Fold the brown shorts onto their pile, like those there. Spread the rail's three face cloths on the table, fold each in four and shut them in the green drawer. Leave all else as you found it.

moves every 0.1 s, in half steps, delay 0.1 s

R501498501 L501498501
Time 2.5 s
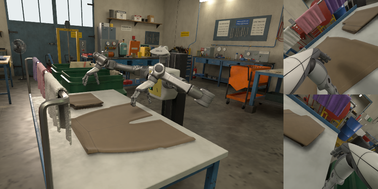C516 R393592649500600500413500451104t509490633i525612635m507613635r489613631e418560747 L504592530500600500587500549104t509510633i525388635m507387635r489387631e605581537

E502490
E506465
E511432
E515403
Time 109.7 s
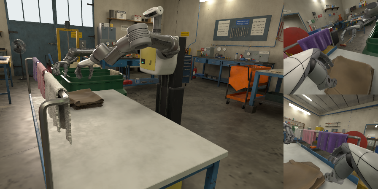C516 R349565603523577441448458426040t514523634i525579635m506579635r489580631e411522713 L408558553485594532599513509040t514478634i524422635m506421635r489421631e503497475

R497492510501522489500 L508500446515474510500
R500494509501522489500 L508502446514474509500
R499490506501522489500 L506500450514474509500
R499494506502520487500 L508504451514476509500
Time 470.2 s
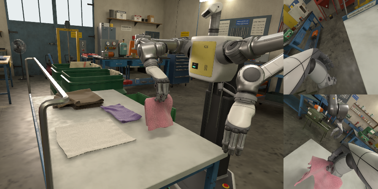C516 R525561455500600500554500416002t518545633i526563635m507564636r489557631e502500562 L579580388509598515552483584031t515473634i525426636m507425636r489425632e664482421

Rt504533482
Rt504533482
Rt504533482
Rt504533482
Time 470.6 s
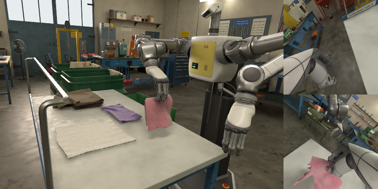C516 R525561455500600500554500416002t518545633i526563635m507564636r489557631e502500562 L579580388509598515552483584031t515473634i525426636m507425636r489425632e664482421

Rt504533482
Rt504533482
Rt504533482
Rt504533482
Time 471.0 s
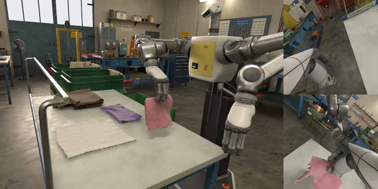C516 R525561455500600500554500416002t518545633i526563635m507564636r489557631e502500562 L579580388509598515552483584031t515473634i525426636m507425636r489425632e664482421

Rt504533482
Rt504533482
Rt504533482
Rt504533482
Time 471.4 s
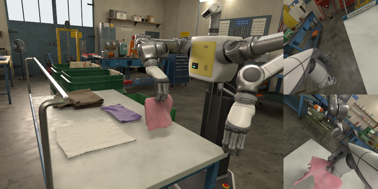C516 R525561455500600500554500416002t518545633i526563635m507564636r489557631e502500562 L579580388509598515552483584031t515473634i525426636m507425636r489425632e664482421

Rt504533482
Rt504533482
Rt504533482
Rt504533482
Rt504533482
Rt504533482
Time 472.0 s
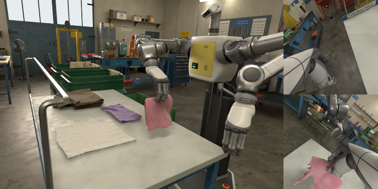C516 R525561455500600500554500416002t518545633i526563635m507564636r489557631e502500562 L579580388509598515552483584031t515473634i525426636m507425636r489425632e664482421

Rt504533482
Rt504533482
Rt504533482
R501498506t504533482
R496498519t504533482
R491498529500498502500t504533482
R488498535t504533482
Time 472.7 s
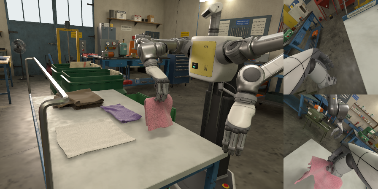C516 R524561457500600500554500416002t518545633i526563635m507564636r489557631e500500565 L579580388509598515552482584031t515473634i525426636m507425636r489425632e664482421

R488498535t504533482
R488498537t504533482e486494524
R486498540t504533482
R486498542502500500500t504533482
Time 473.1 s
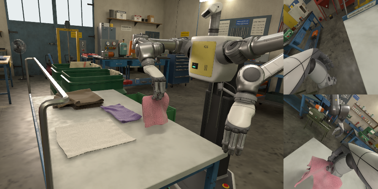C516 R521562464499600500555501416001t518545633i526563635m507564636r489557631e497498572 L579580388509598515552482584031t515473634i525426636m507425636r489425632e664482421

R484496544502500502500t504533482
R485498546t504533482
R485498548502498502500t504533482
R485500550t504533482
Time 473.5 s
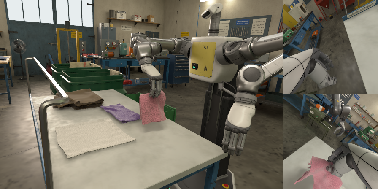C516 R518561472498600501555502416001t518545633i526563635m507564636r489557631e494498578 L579580388509598515552483584031t515473634i525426636m507425636r489425632e664482421

R483498550t504533482
R483498552502500500500t504533482e488494535
R483498554504500502500t504533482
R484498556t504533482
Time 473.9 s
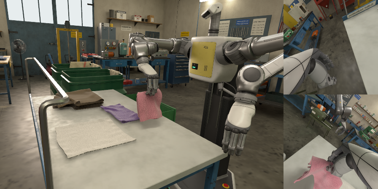C516 R514561483498600502555503417001t518545633i526562635m507564636r489557631e490496589 L579580388509598515552482584031t515473634i525426636m507425636r489425632e664482421

R484498556t504534482
R482498558502498500500t504534482
R482500560504498502500t504534482
R482498562t504534482e495488545
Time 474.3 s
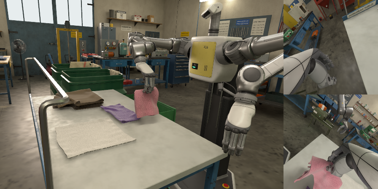C516 R510561495497600503555505417001t518545633i526562635m507564636r489557631e488496600 L579580388509598515552482584031t515473634i525426636m507425636r489425632e664482421

R484498562t504534482
R482498564502500502500t504534482r500499500
R482498564504500502500t504534482
R483498566t504534482
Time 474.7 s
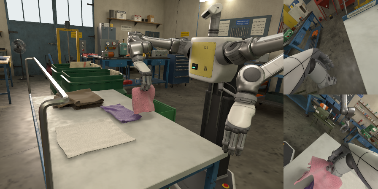C516 R506562508495600505555507417001t518545633i526562635m507564636r489556631e487494612 L579580388509598515552483584031t515473634i525426636m507425636r489425632e665483422

R483500568504500502500t504534482
R483500570t504534482e503490552
R483498570t504534482
R481498570502500502500t504534482
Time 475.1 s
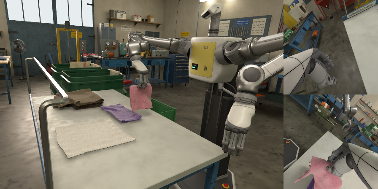C516 R502562522494600507555509417001t518545633i526562635m507564636r489556631e487492626 L579580388509598515552482584031t515473634i525426636m507425636r489425632e664483421

R481500572504500502500t504534482
R483500574504498502500t504534482
R483500574504500502500t504534482
R484500576504500502500t504534482e516490557
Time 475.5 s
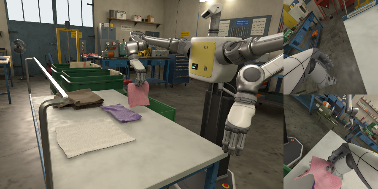C516 R498562536493599508555511417001t518545633i526562635m507564636r489556631e490491639 L579580388509598515552482584031t515473634i525426636m507425636r489425632e664483421

R484502578504500502500t504534482e518490554
R486502578504500502500t504534482e522488560
R486502578504500502500t504534482
R488500578504500502500t504534482
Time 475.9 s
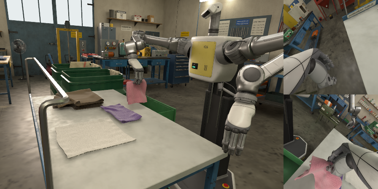C516 R495563552492599510555513417001t518545634i526562635m507564636r489556631e495489652 L579581388509598515552482584031t515473634i525426636m507425636r489425632e664483421

R488500580504500502500t504534482
R490502579504500502500t504534482
R490502577504500502500t504534482
R494504577506498501500t504534482
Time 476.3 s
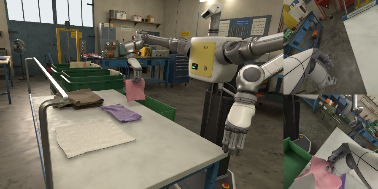C516 R492563568490599512554516418001t518545634i526562635m507564636r489556631e502488665 L579580388509598515552483584031t515473634i525426636m507425636r489425632e664483421

R496504575t504534482
R495504573504500502500t504534482e535484545
R497504573504500504500t504534482
R501504572504500504500t504534482
